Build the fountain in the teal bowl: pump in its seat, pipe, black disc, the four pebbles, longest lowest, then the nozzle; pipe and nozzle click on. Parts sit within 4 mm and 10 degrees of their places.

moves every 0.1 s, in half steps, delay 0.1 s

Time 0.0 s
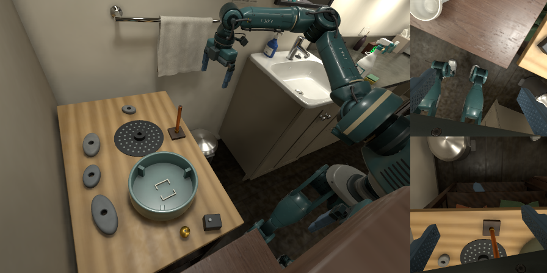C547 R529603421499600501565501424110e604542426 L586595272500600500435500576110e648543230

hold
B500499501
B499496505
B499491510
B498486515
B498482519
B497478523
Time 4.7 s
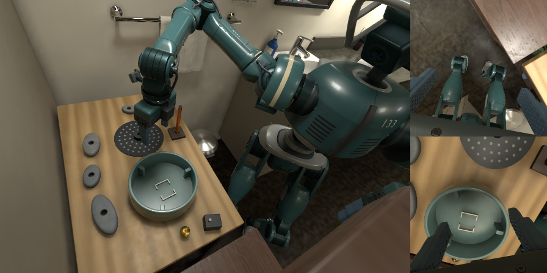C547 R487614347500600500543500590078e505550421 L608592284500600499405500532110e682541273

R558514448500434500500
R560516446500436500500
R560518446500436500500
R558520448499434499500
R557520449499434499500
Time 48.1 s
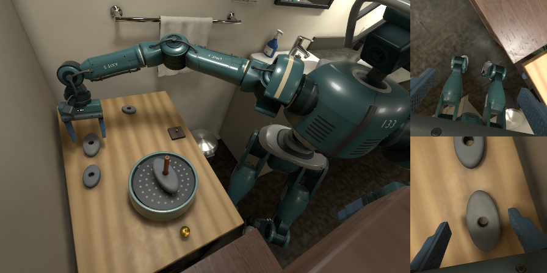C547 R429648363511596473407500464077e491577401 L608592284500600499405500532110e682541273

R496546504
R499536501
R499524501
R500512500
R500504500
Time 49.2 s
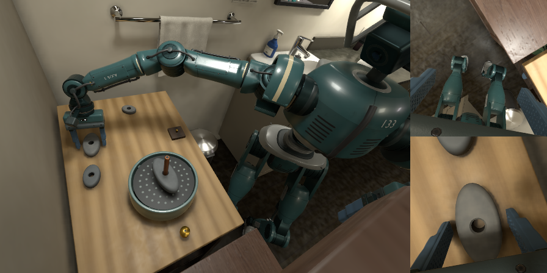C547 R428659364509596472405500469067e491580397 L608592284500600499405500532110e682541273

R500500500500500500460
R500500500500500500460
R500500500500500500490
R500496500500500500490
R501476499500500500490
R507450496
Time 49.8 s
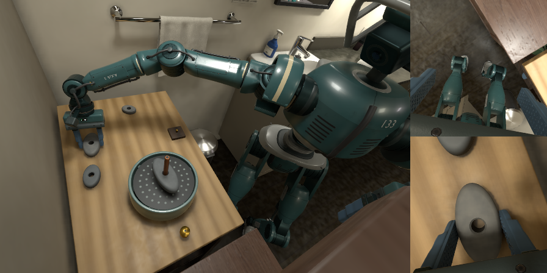C547 R428658364510596472405500468054e491580397 L608592284500600499405500532110e682541273

R527428487
R550418476
R566420469e527468573
R573426464
R576430462
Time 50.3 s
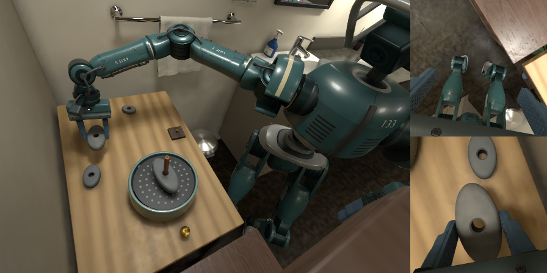C547 R439640359509596473405500469054e495572411 L608592284500600499405500532110e682541273

R576430462
R576430462
R576430462
R575430459
R575432459
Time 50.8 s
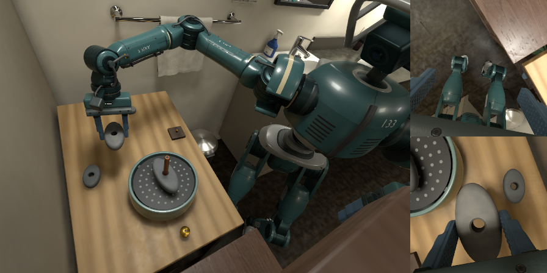C547 R458622349509596472405500469054e500567420 L608592284500600499405500532110e682541273

R577434457
R580438457500500500500
R584448456
R588462454
R591482451e487512482
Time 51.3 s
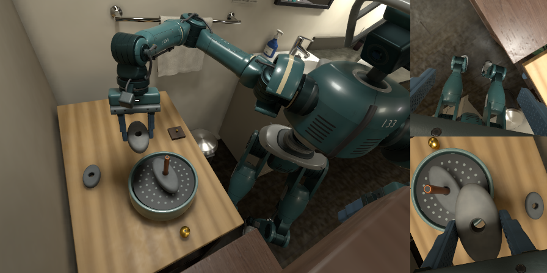C547 R476608339509596473405500469054e501566421 L608592284500600499405500532110e682541273

R588500454
R570510464
R548514476
R524508487
hold
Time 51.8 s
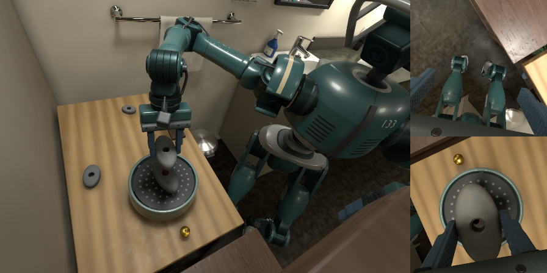C547 R496608328509596473405500469054e498568417 L608592284500600499405500532110e682541273

hold
hold
R502502504
R502506507
R502508507
R502510504
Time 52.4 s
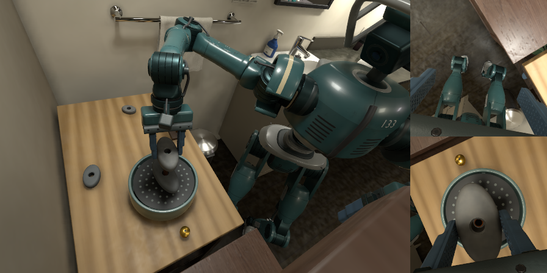C547 R497609328509596473405500469054e498568417 L608592284500600499405500532110e682541273

R502512504
R500516503
R500526500
R500540500
R501556501
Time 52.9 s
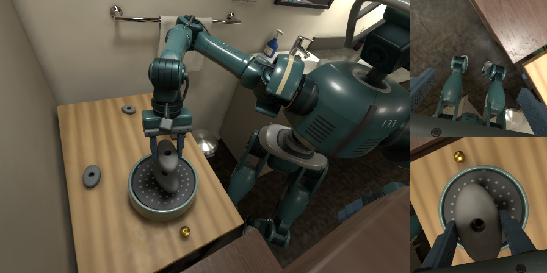C547 R497614329509596473405500469054e499567418 L608592284500600499405500532110e682541273

R501568501
R500562500
R500550500
R501534501
R501524501
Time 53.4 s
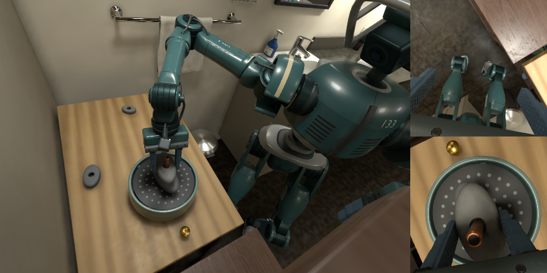C547 R497629329509596473405500469054e499566418 L607592284500600499405500532110e682541273

R500512500
hold
R500502500500500500500
hold
R500504500500500500518
R500500500
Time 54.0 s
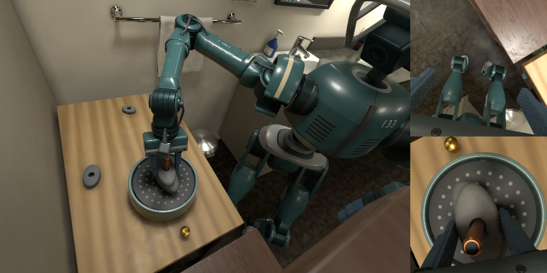C547 R497632329509596472405500469054e499566417 L608592284500600499405500532110e682541273

R499494501
R493474510e507502513
R482458522
R451452531
R422458533500502500500
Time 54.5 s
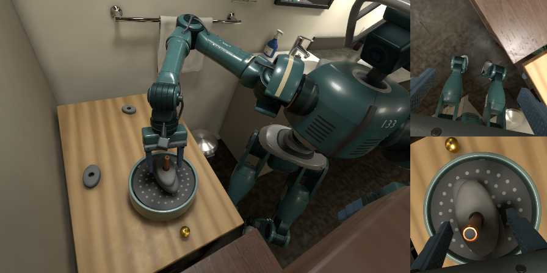C547 R495627331510596472405500468072e500566420 L608592284500600499405500532110e682541273

R399480519500504500500
R391504501
R391528490500502500500
R395544485
R401558485501502501500
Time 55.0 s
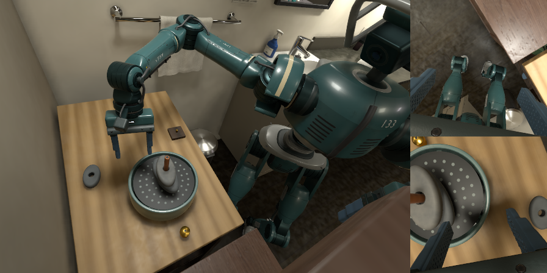C547 R471624335509595472404501470072e499567417 L608592284500600499405500532110e682541273

R403566485501504501500
R409574488
R418574491
R435562496500502503500
R455546498
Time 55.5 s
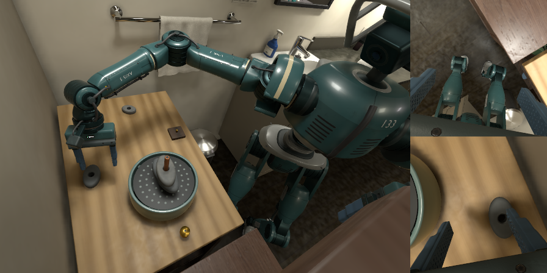C547 R447640332509596472404501472072e491575401 L608592284500600499405500532110e682541273

R477526498
R493510499
hold
hold
R494520506500504500500
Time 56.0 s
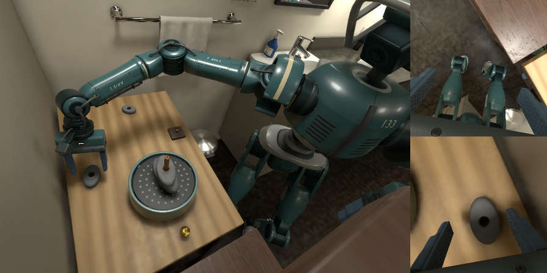C547 R440646332508596472404500473072e490578396 L608592284500600499405500532110e682541273

R489540509
R489550509500504500500
R494546503
R499536501
R500526500
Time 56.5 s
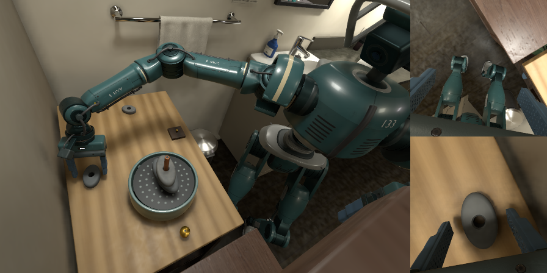C547 R439655334507596472403500476072e490581394 L608592284500600499405500532110e682541273

R500514503
hold
R500500500
hold
R500500500500500500460
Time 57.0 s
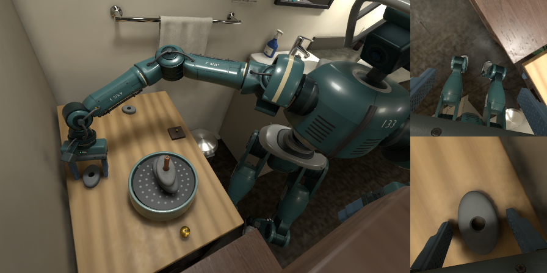C547 R439659334507596472403500476072e490582393 L608592284500600499405500532110e682541273

R500500500500500500460
R500500500500500500460
R500500500500500500460
R500500500500500500460
R500500500500500500490
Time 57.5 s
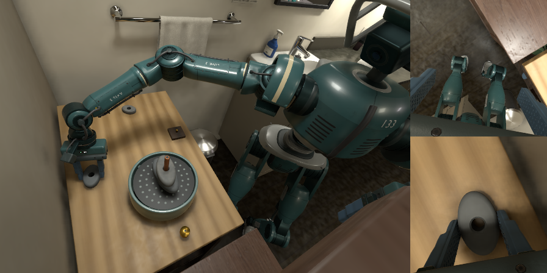C547 R439659334507596472403500476049e490582393 L608592284500600499405500532110e682541273

R500496500500500500490
R506474500500504500490
R513446498500508500500
R531420496500514500500
R548406496500518500500
R562402496500520500500
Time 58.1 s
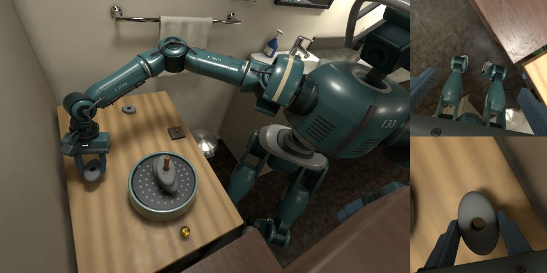C547 R443647333505596471401500483049e491577399 L607592284500600499405500532110e682541273

R568406496499522499500e520470558
R572410494499522499500
R573412493499522499500
R578416494501522499500
R582418492501522499500
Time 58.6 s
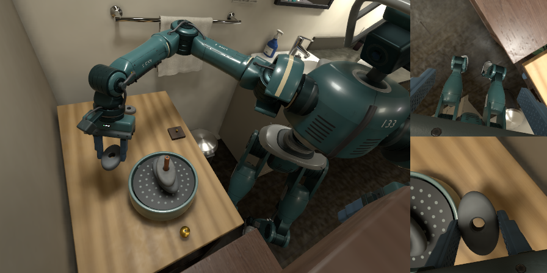C547 R461623332499595470400499502049e496569413 L608592284500600499405500532110e682541273

R588426492501520499500
R593434492499520499500
R600456491499520499500e506500511
R602476492500520497500e502504504
R585496492501516499500
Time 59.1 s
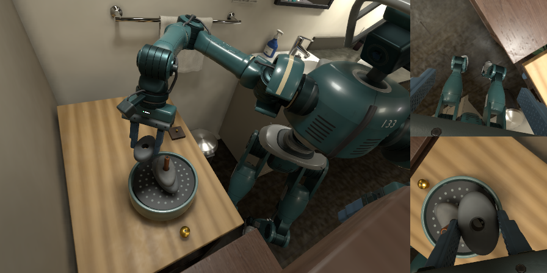C547 R485608330493596471402499521049e499567418 L608592284500600499405500532110e682541273

R559506493501512499500
R532508495
R511504497499502499500
hold
hold
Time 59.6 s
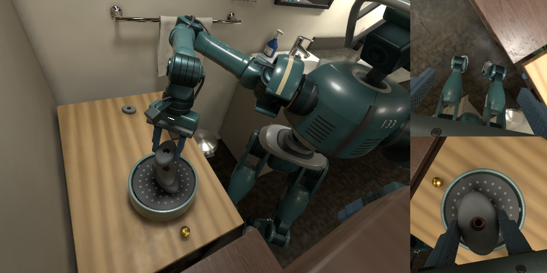C547 R496609328492596472404500528049e499567418 L608592284500600499405500532110e682541273

R503502503
R506506506
R506508506
R504508504
R501512501
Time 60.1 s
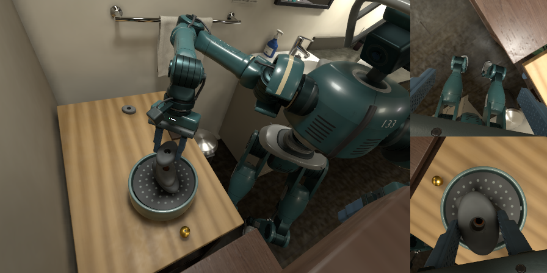C547 R497610329492596472404500528049e500567419 L608592284500600499405500532110e682541273

R501520501
R500532500
R500544500
R500552500
R501552501
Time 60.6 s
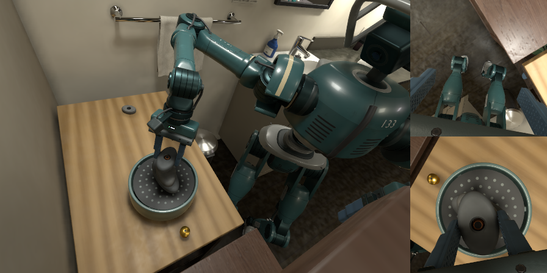C547 R497618329492596472404500528049e500566419 L608592284500600499405500532110e682541273

R501542501
R501528501
R500514500
hold
hold
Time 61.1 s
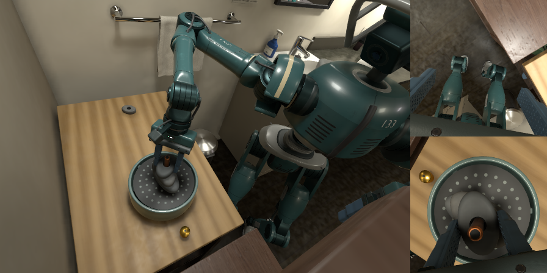C547 R497626329491596472404500528049e500565419 L608592284500600499405500532110e682541273

hold
R500500500500500500518
R501494501
R502474507500504500500
R505452513500508500500e509502517
R508424521499516501500
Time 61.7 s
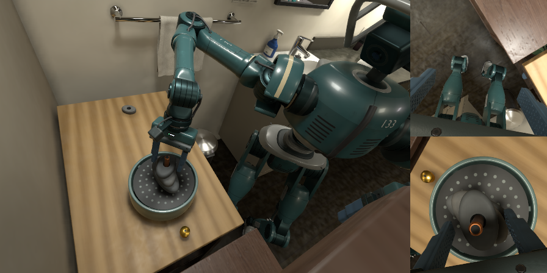C547 R497622330491596472405500530067e500565420 L608592284500600499405500532110e682541273

R509406528497524500500
R507402542497530500500
R500408555497530500500
R486428572499530501500e545496554
R469452587499530501500e561500567
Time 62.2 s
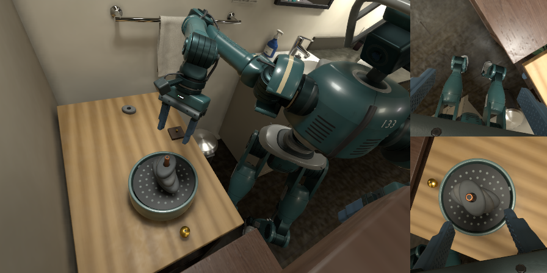C547 R498599341484595472414500551067e506564428 L608592284500600499405500532110e682541273

R455482596499530501500
R447504596499530501500
R443522592497530503500
R438532588497530503500e568514545
R438542585499530501500e556516534
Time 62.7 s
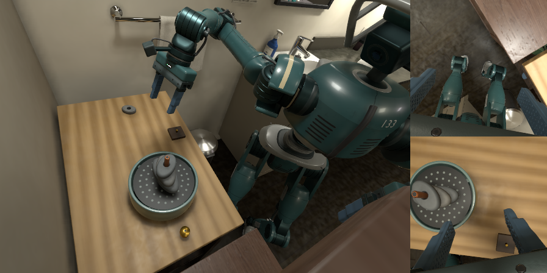C547 R486598365475594475431501572067e525564445 L608592284500600500405500532110e682541273

R438548582500530503500e549512527
R441554579500530503500e541510520
R442556578499530504500e533514515
R442562575499530504500e524520512
R444564571499530504500
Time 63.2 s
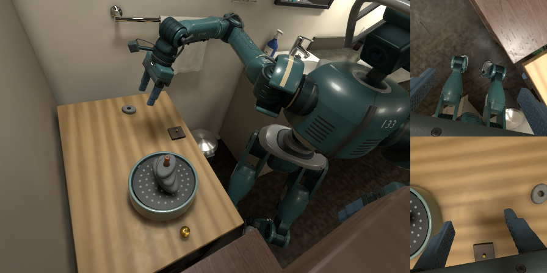C547 R471612386467593482452501588067e537568451 L608592284500600499405500532110e682542273

R445570569500530503500
R446570568500530503500
R448574566499530504500e497524500
R449576562500530506500e489530497
R450576561500530506500e486530495 Le500502500
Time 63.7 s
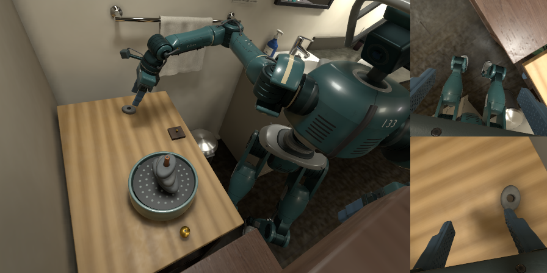C547 R458628403462592490475501597067e539573452 L608592284500600499405500532110e682541273

R453574555500528503500e481526493 Le500500500
R464560543500522503500e483524492
R475542529500516503500
R488520513
R496506504
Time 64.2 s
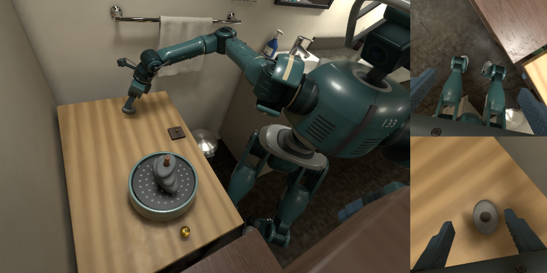C547 R448646416458591499497500600067e535579451 L608592284500600499405500532110e682541273

hold
hold
R497520503500506500500
R496540507500508500500
R496550507500506500500e489506495
R499546504500504500500e484492493
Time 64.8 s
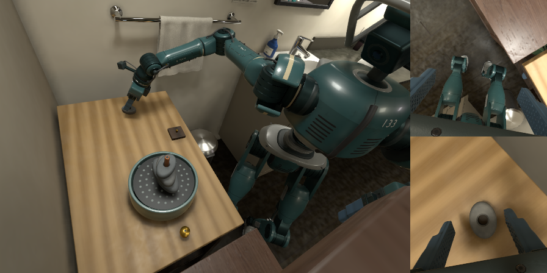C547 R447649417458591500500500600067e534581450 L608592284500600499405500532110e682541273

R500536503e484492493
R499526501e489500495
R500514500e499508499
Re499506499
hold
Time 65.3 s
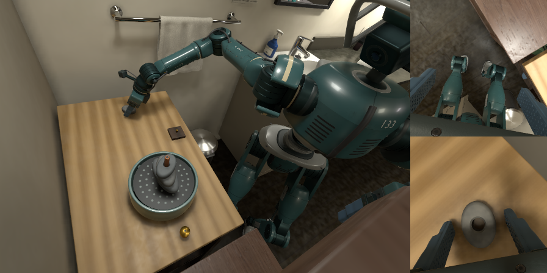C547 R447659418458591501502500600067e531581449 L608592284500600499405500532110e682542273

hold
R500500500500500500460
R500500500500500500460
R500500500500500500460
R500500500500500500460
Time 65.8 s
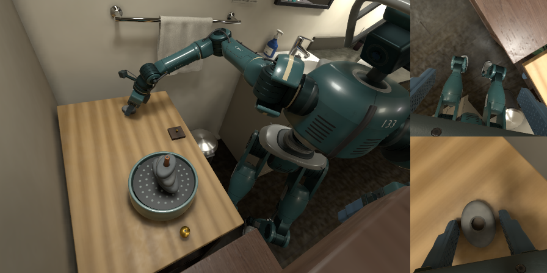C547 R447659418458591501502500600054e532581449 L608592284500600499405500532110e682541273

R500500500500500500460
R500500500500500500490
R500496500500498500490
R500478497500494500490
R503456491500488500500
R511434480500478500500
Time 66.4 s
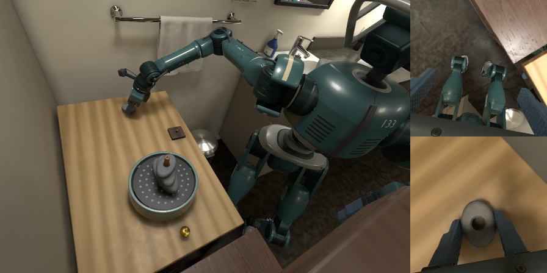C547 R447656417458591500499500600043e532580449 L607592284500600499405500532110e682541273

R518422467500470500500
R524420454500464500500e520470508
R528426444500462500500e520480508
R533432437500462500500
R535434434500464500500
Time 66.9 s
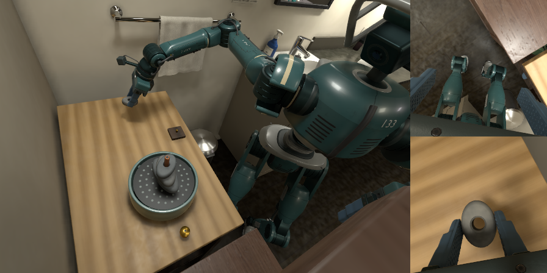C547 R453637406459591488471500596043e537572451 L608592284500600499405500532110e682541273

R537436433499464499500
R538442431499464499500
R539446427500462500500e494492497
R539448424500462500500e484500493
R542450424500464500500
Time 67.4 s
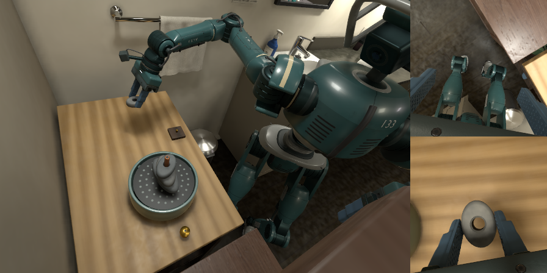C547 R462621388466591476441499581043e537568451 L608592284500600499405500532110e682541273

R544454423499464499500
R546460420499462499500
R545464418500462500500
R546470417500464500500
R549474417500464500500e454506476
